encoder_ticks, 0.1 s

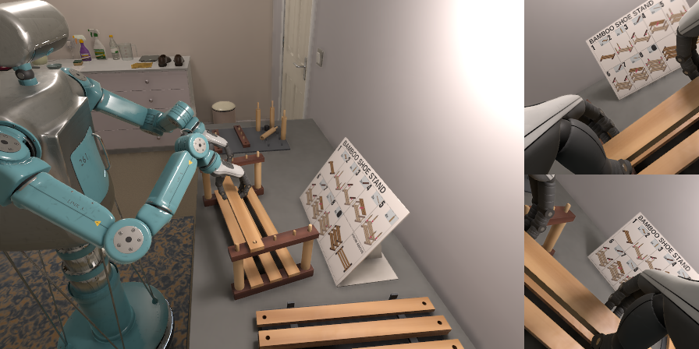R joints 54 22 -48 104 26 -90 43, 538 -97 191, 0 0 -100, 99 16 0, 33, tips 15 23 124, 22 71 125, 4 71 125. L joints 53 21 -52 111 21 -96 69, 513 73 194, 3 -17 -98, -99 -15 0, 33, tips 15 -22 124, 21 -70 125, 4 -71 126. Torso joints 335. Base. Camera 476 -856 767, 17 82 -55, 98 -20 0
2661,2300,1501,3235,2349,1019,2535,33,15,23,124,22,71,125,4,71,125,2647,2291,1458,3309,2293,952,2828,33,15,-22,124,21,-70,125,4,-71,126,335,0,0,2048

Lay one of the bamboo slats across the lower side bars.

2662,2300,1501,3235,2351,1016,2534,35,15,23,124,22,73,125,4,73,125,2648,2290,1459,3309,2295,949,2828,35,15,-22,124,21,-72,125,4,-72,125,334,0,0,2048
